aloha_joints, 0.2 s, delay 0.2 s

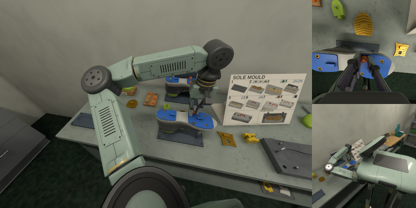R joints -21 106 67 118 64 101 94, 509 -253 990, 0 0 -100, -29 -96 0, 17. Torso joints 617. Base. Head -12 45. Camera 235 -17 1349, 69 -15 -71, -21 -98 0
[-0.375, 1.854, 1.167, 2.065, 1.122, 1.771, 1.644, 0.14, 0.617, 0.000, 0.000, 0.000, -0.208, 0.785]

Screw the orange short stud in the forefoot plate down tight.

[-0.383, 1.881, 1.180, 2.063, 1.107, 1.747, 2.178, 0.27, 0.616, 0.000, 0.000, 0.000, -0.211, 0.784]
